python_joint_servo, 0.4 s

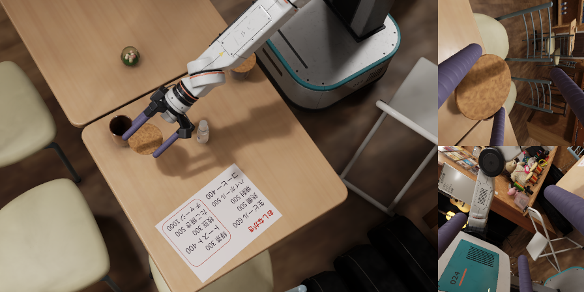R joints 144 74 36 125 27 -60 107, 447 -109 1129, -9 99 -7, 99 8 -14, 116. L joints 110 7 3 55 -1 -1 -95, 967 308 875, 81 3 -58, 58 1 82, 103. Torso joints 657. Camera 1214 939 2398, -25 -31 -92, -85 53 5
right.servo_j([2.512, 1.299, 0.635, 2.179, 0.474, -1.053, 1.871])
right.gripper.move(0.116)
left.servo_j([1.928, 0.124, 0.049, 0.960, -0.017, -0.014, -1.664])
left.gripper.move(0.103)
torso.move(0.657)

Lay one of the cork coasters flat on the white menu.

right.servo_j([2.512, 1.298, 0.636, 2.178, 0.475, -1.055, 1.872])
left.servo_j([1.961, 0.266, 0.050, 1.035, -0.103, 0.084, -1.700])
left.gripper.move(0.099)
